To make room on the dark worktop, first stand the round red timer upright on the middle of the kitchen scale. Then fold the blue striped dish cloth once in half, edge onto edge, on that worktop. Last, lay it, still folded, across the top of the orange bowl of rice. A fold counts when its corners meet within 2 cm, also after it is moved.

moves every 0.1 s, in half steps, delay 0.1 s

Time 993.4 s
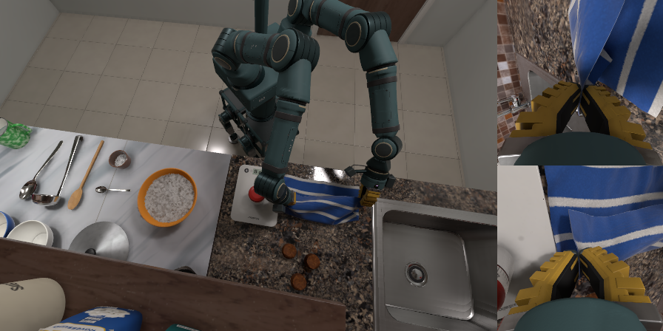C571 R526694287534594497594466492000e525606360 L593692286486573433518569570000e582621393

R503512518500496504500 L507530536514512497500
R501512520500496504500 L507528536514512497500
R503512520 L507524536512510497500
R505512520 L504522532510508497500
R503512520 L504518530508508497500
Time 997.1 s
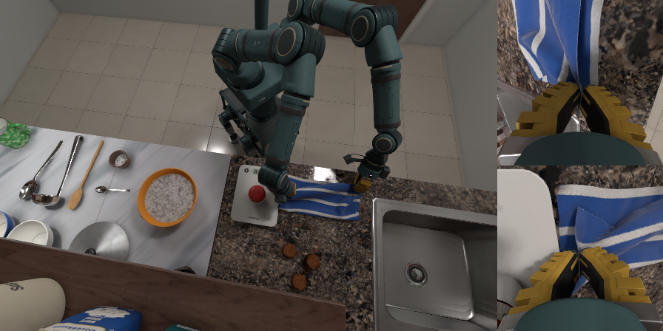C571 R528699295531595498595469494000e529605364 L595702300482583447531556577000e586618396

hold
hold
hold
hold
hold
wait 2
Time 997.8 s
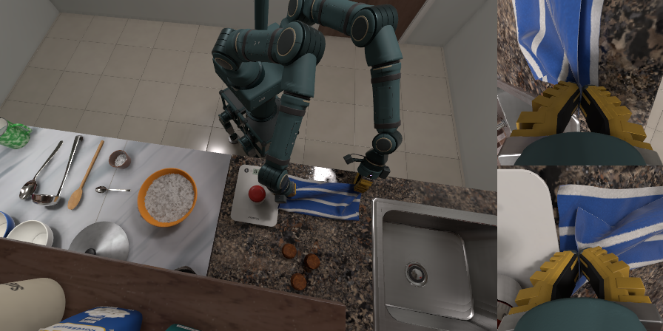C571 R528699295531595498595469494000e529605364 L595702300482583447531556577000e586618396

hold
hold
hold
hold
hold
hold
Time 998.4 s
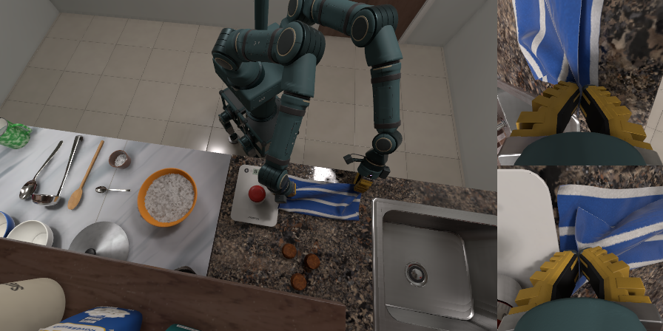C571 R528699295531595498595469494000e529605364 L595702300482583447531556577000e586618396

hold
hold
hold
hold
hold
hold
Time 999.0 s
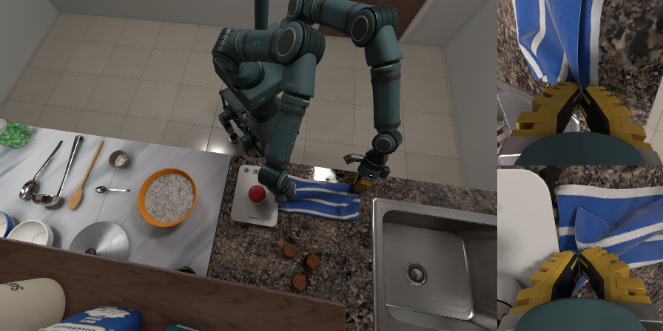C571 R528699295531595498595469494000e529605364 L595702300482583447531556577000e586618396

hold
hold
hold
hold
hold
hold
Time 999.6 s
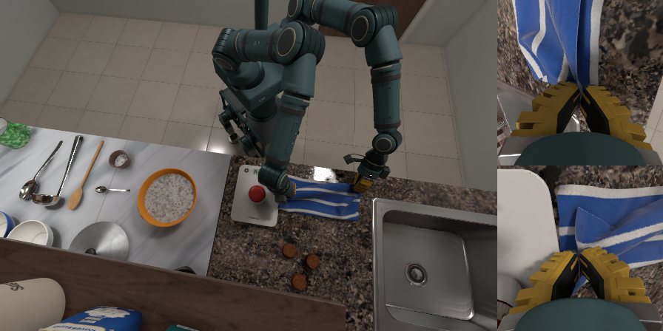C571 R528699295531595498595469494000e529605364 L595702300482583447531556577000e586618396

hold
hold
hold
R505478510501506490500 L502462498498500500500
R507456518502512478500 L506424496494500502500
R508444524504514472500 L506402496492498503500
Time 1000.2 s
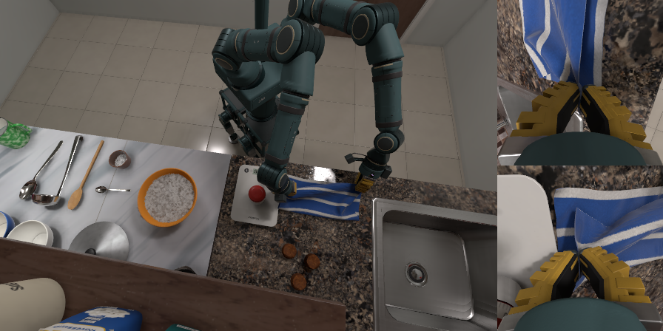C571 R529695297538592497592462490000e526601365 L596694299481582445530558576000e586615398

R508446524504514472500 L506408498494498502500
R512444521506514471500 L510408497494498502500
R514440525508516471500 L514406503494500502500
R516434529510518471500 L517404509494500500500
R520430531512520471500 L521408511494500500500
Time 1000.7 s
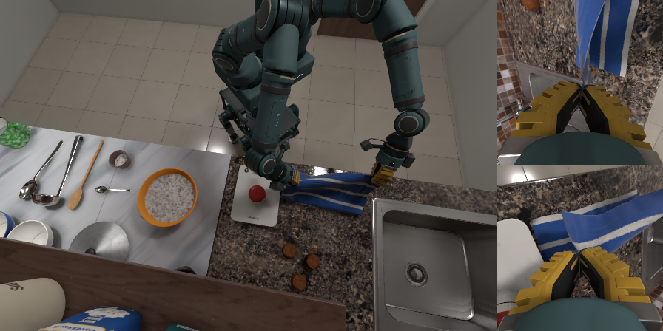C571 R531681302558582495579443477000e517591370 L598672299480578441528562573000e585606404

R524428530514520469500 L525410512494500500500
R526428532516520469500 L527412514494500502500
R526430532516520471500 L527414516492500503500
R527432534516520471500e457464543 L530416520
R531434542514518471500e455464547 L532422532494500500500
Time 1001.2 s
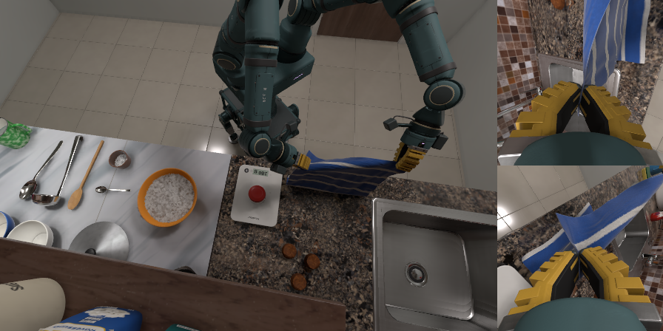C571 R538662311576564492555429456000e505579379 L605649303480574436527567569000e587597411

R536440552514516473500 L535430544494500500500
R538452559514514475500 L538444555494500502500
R538466561513512479500 L538460559496500502500
R536492556509508483500 L534488556
R532520548507506489500e503496510 L530516548498500500500
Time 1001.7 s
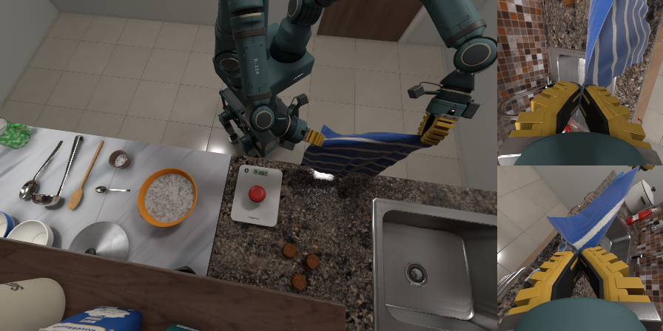C571 R547650325587547488532426441000e492571392 L614634316479571433527570566000e590589424

R520552529504502498500e541510489 L520552529
R507576510502498504500e566524469 L509576511
R500586498501496508500e573534459 L500590498
R498588498499496510500e571538457 L498588496
R500586502499496510500e567542455 L500586500
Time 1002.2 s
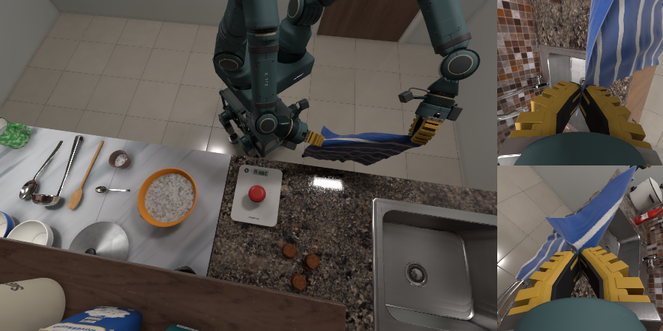C571 R550669330587549489533428440000e506577385 L617653321479571433527570566000e596590427

R500584500499498508500e563546455 L500584500
R499578488499498508500e555548456 L499582486498496502500
R496566478499498508500e545546459 L494570472496494502500
R494538466496498506500 L493542456494490502500
R491516459494500506500 L488520443492488505500
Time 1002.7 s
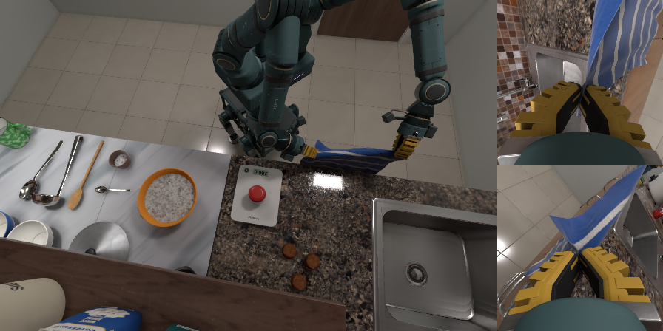C571 R550686327583554490539429441000e517586376 L616670317480569431524572565000e601597423

R491500453 L485506435492488505500
R491496453496500504500 L487502435490488505500
R491496453494500504500 L490500439490486505500
R493494454 L490498441490486505500
R493492454496502502500e505514486 L490494443492488505500
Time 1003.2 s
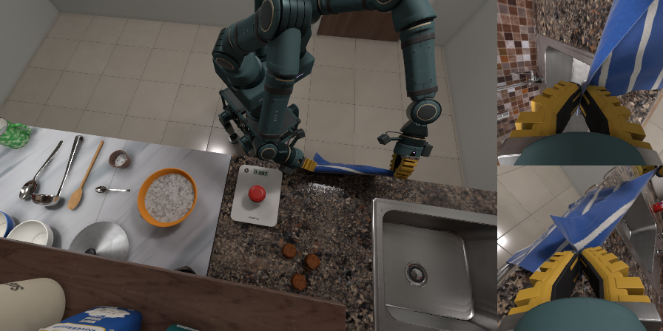C571 R548686315581557488542428444000e518590371 L613672301485563424513578562000e599605413

R493492454496502500500 L490492445492488505500
R493490454496502500500 L490488447490490503500
R491488455 L492488450490490503500
R491488455498502500500 L490486451490490503500
R493490456498502500500 L491486453490488503500
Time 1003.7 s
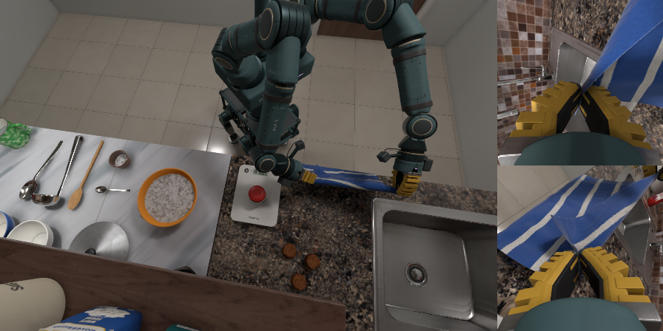C571 R546684303581557485542427446000e518593367 L611669287491557418505582557000e594612404

R493488458496502500500 L491486453492488503500
R493488460 L493486456492490503500
R494494474 L494490470
hold
R502498500
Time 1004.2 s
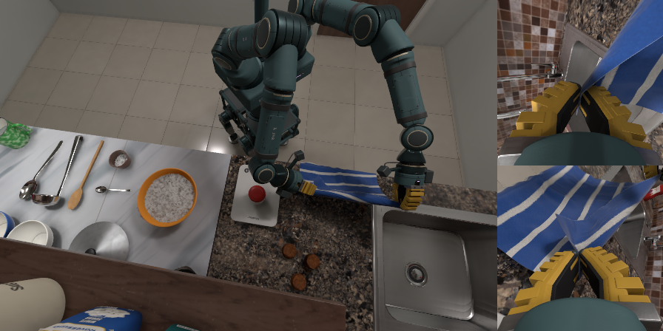C571 R544682294580557484541426446000e517596363 L609667276496552415499585552000e588619397

hold
hold
hold
hold
hold
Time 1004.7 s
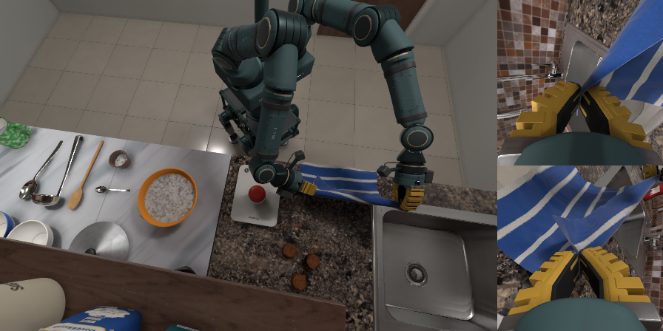C571 R544681294580557483541426447000e517596363 L609666277496552414499586552000e588619397

hold
hold
hold
hold
hold
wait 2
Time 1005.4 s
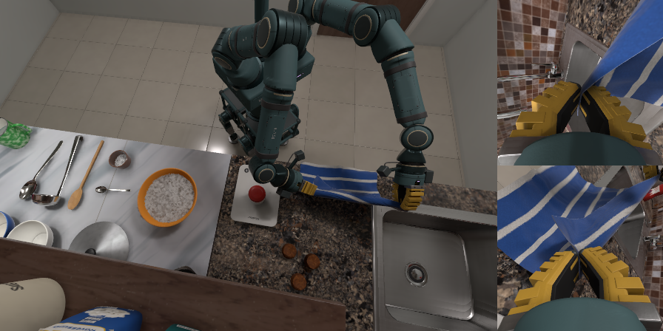C571 R544681294580557483541426447000e517596363 L609666277496552414499586552000e588619397

hold
hold
hold
hold
hold
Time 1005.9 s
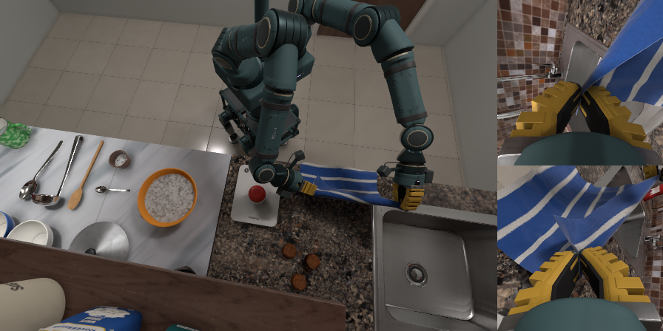C571 R544681294580557483541426447000e517596363 L609666277496552414499586552000e588619397

hold
hold
hold
hold
hold
hold
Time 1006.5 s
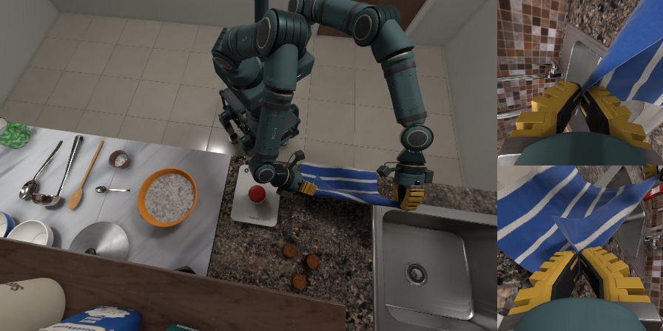C571 R544681294580557483541426447000e517596363 L609666277496552414499586552000e588619397

hold
hold
hold
hold
hold
hold
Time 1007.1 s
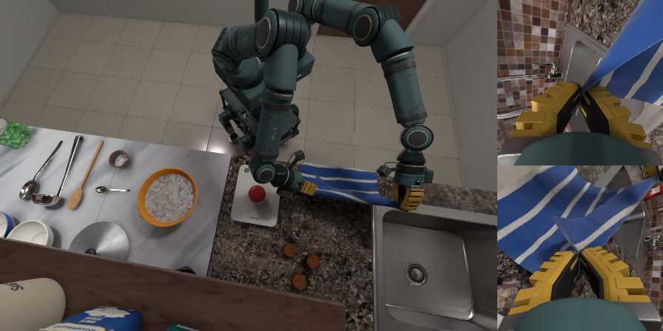C571 R544681294580557483541426447000e517596363 L609666277496552414499586552000e588619397

hold
hold
hold
hold
hold
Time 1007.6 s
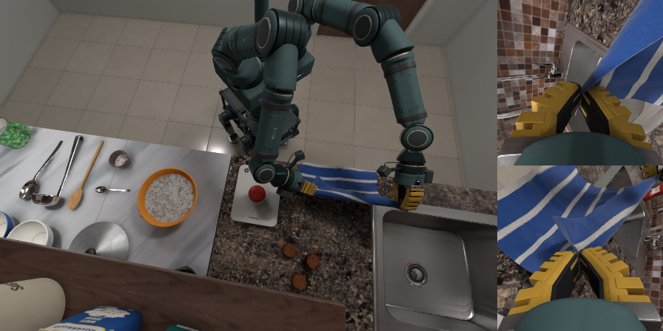C571 R544681294580557483541426447000e517596363 L609666277496552414499586552000e588619397

hold
R493502488498498502500e506510494 L495502486496496500500
R488502477 L490504475494492500500
R486506469496496502500 L484508467494492500500
R488508471494496502500 L486508471494492500500
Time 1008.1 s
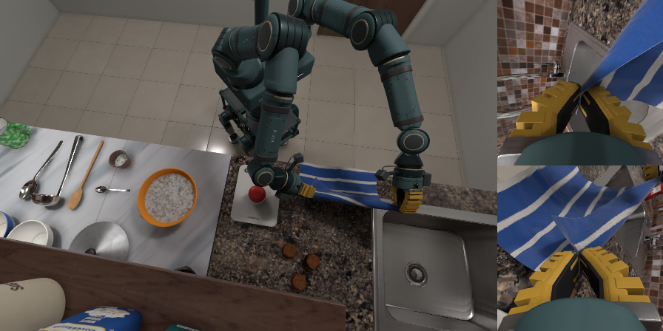C571 R543681291580558484543426448000e517598362 L608667273499549413497587549000e586621395

R488516479492492505500 L489516489498496500500
R489522487492488507500 L494524502502500500500
R489528491490488507500 L495530512506504500500
R492526495490490507500 L495530516506504500500
R494516496494494504500 L499518512504502500500
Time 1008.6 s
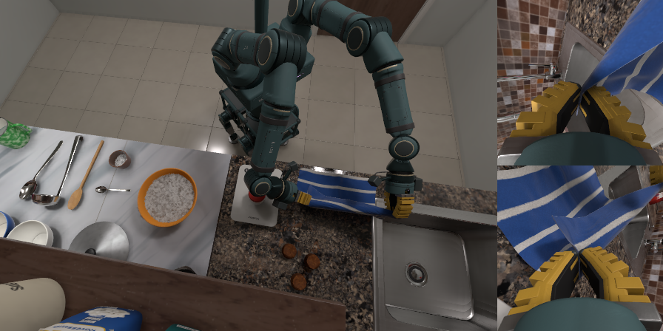C571 R540687286579560486550425457000e517603357 L605673272500550414497586550000e585624393

hold
hold
hold
hold
hold
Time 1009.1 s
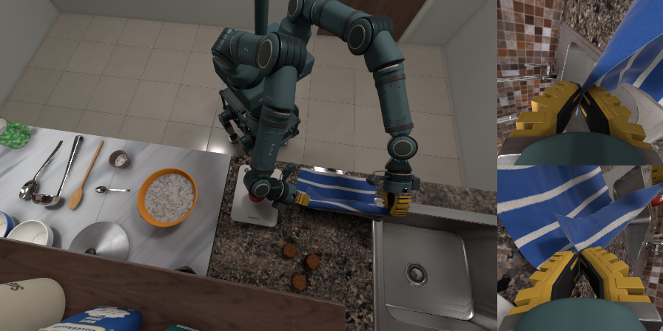C571 R539688286578561487552425459000e517604356 L605674273500551414497586551000e585624393

hold
hold
hold
hold
hold
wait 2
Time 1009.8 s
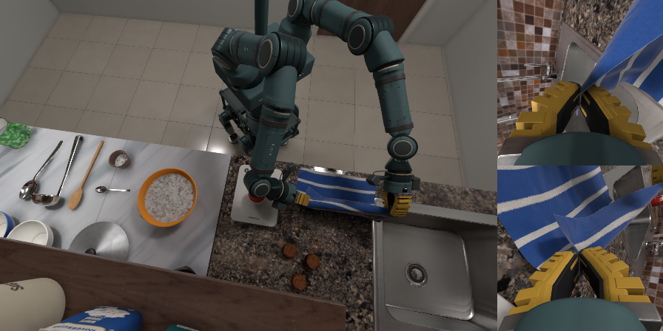C571 R539688286578561487552425459000e517604356 L605674273500551414497586551000e585624393

hold
hold
hold
hold
hold
hold
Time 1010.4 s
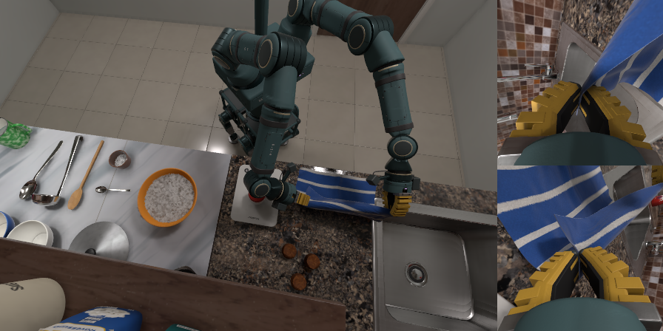C571 R539688286578561487552425459000e517604356 L605674273500551414497586551000e585624393

hold
hold
hold
hold
hold
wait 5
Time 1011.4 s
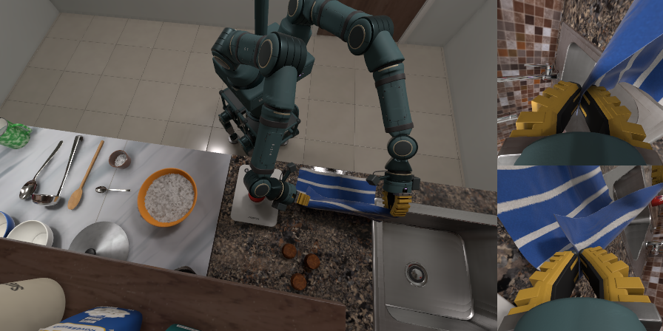C571 R539688286578561487552425459000e517604356 L605674273500551414497586551000e585624393

hold
hold
hold
hold
hold
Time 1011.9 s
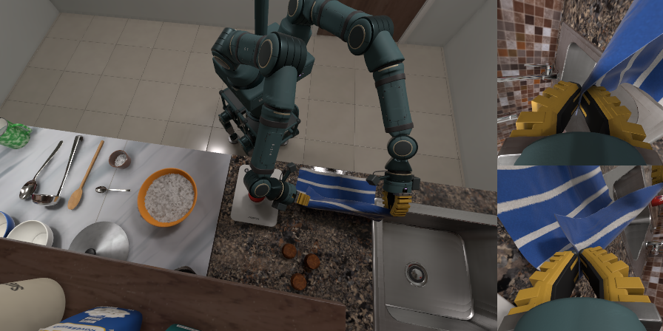C571 R539688286578561487552425459000e517604356 L605674273500551414497586551000e585624393

hold
hold
hold
hold
hold
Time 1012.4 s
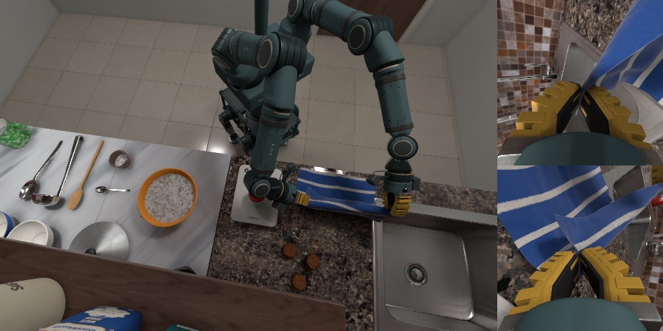C571 R539688286578561487552425459000e517604356 L605674273500551414497586551000e585624393

R501506510498494502500 L501514516504504500500
R501514518496490504500 L504530532510508497500
R502516522496490506500 L507536540512508497500
R502516522496490506500 L505538538512510497500
R499514520496488504500 L505534536512510497500
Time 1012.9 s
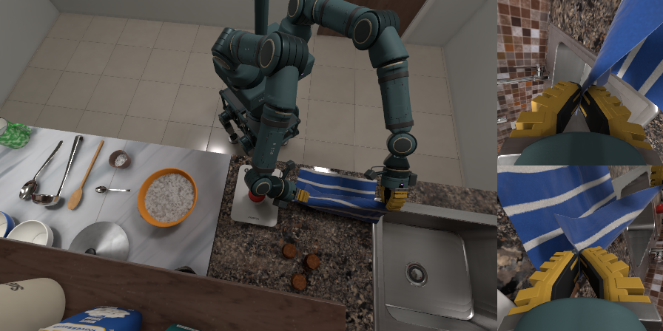C571 R540691290577564490557426464000e518605356 L606680279496556418501583557000e588621396

R499514520496488504500e512506503 L505536538512508497500
R499516520496490504500 L505536538512508497500
R501516520496490504500 L505534538512508497500
R499516518496492504500 L505534536512508497500
R499514518496492504500 L504532534512508497500
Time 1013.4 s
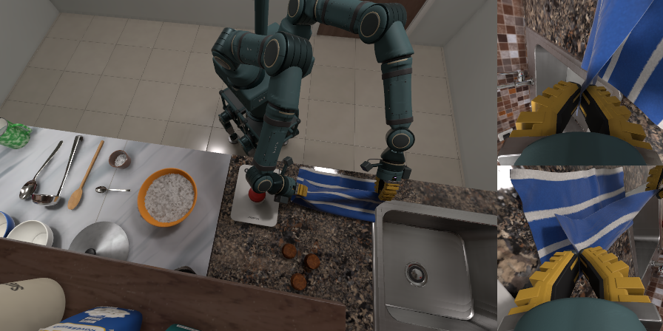C571 R540695295575566495563427473000e521606357 L607689289492565424508576564000e593619399

R499514518496492502500 L504532534512508497500
R501514518496492502500 L505532536512508497500
R499514516496492502500 L504528534510508497500
R499512516496492502500 L504524532508508499500
R501510514496494502500 L504520528508506499500
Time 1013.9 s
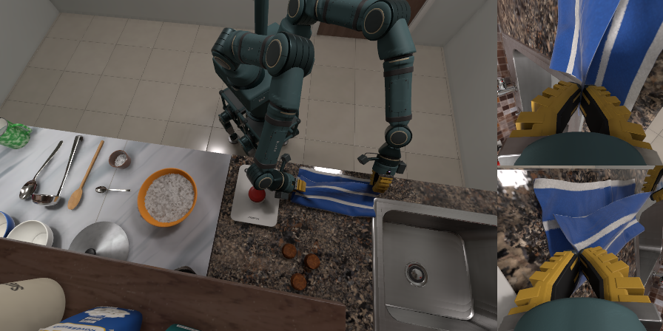C571 R539699300573568498566428481000e522606358 L608697299488572432515569571000e596618402

R501508514498494500500 L504518528508504497500
R501506512498496500500 L502512526506504498500e500490506
R499506510498496500500 L502510526504504498500e503490508
R501506510498494500500 L502510524504504498500
R499506510498494500500 L504510522504504498500
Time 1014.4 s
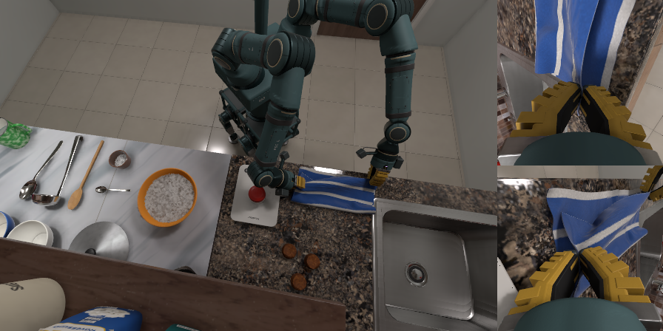C571 R540700303573568500567428485000e523606358 L609701305487575436519566573000e597616403

L503506514
hold
hold
R500500500
hold
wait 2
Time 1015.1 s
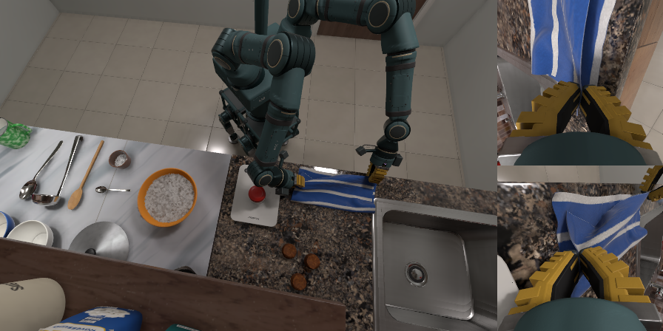C571 R540701304573568501568428487000e523606358 L609702307487576437520564574000e598615404

hold
hold
hold
hold
hold
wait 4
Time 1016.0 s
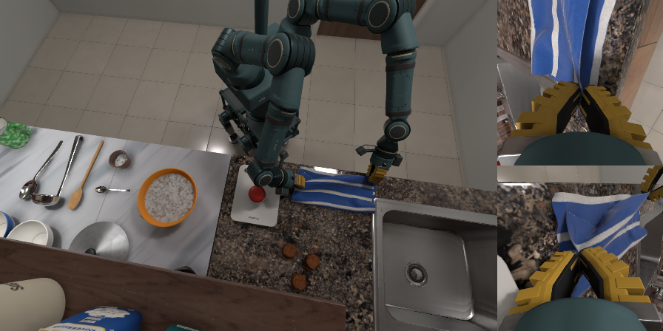C571 R540701304573568501568428487000e523606358 L609702307487576437520564574000e598615404

hold
hold
hold
hold
hold
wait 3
